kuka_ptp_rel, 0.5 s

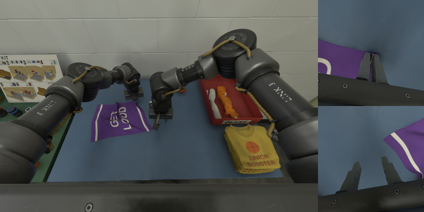R joints 91 -4 -121 96 -60 -10 11, 469 -9 896, 14 0 -99, 3 100 1, 44. L joints 77 2 -121 42 -53 3 -26, 667 158 815, 19 5 -98, 27 -96 0, 6. Torso joints 824. Base. Head 0 54. Camera 122 0 1510, 58 0 -81, 0 -100 0

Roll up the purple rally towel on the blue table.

R: PTP_REL {A1 -3.61, A2 -6.30, A3 0.19, A4 -10.02, A5 1.24, A6 3.91, A7 -24.23}
L: PTP_REL {A1 0.37, A2 0.31, A3 0.21, A4 0.72, A5 -0.24, A6 -0.22, A7 0.20}
L: GRIP(1.2)
SET_torso({t1 -3.0})
